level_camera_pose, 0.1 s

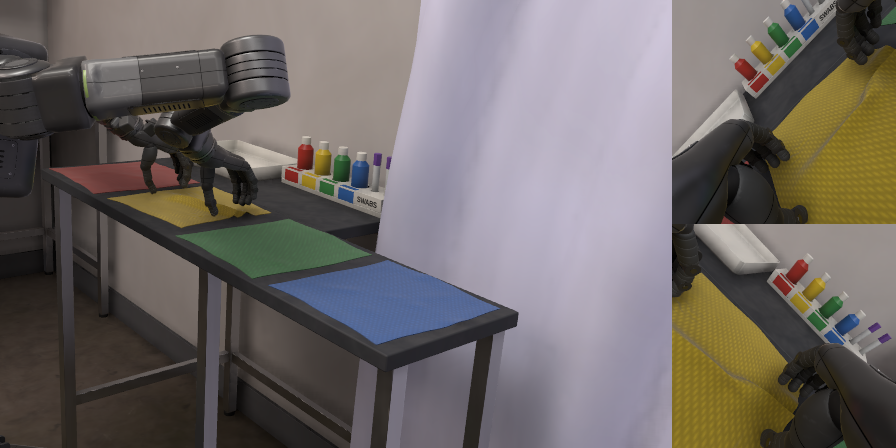R -189 420 1527, 13 99 11, 59 -17 79, 51, tips 15 14 124, 21 80 125, 4 80 125, -12 81 121, -27 83 109. L -330 422 1655, 13 99 11, -87 16 -47, 52, tips 15 -14 124, 21 -80 125, 4 -80 125, -12 -81 121, -28 -83 109. Base. Camera 445, 2 28 96, 100 -7 0
R453605632513599511559483579051t500500500i500500500m500500500r500500500l500500500 L418605664513599511413516453052t500500500i500500500m500500500r500500500l500500500 B500500500

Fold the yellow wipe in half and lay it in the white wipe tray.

R453606632513599511559483579051 L418606664
